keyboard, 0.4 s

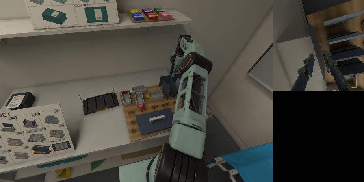R 292 602 753, -2 100 9, 26 9 -96, 30. Base. Head -12 47. Camera 740, 0 73 68, 100 0 0

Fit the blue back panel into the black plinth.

> d1 f21 s2 x30
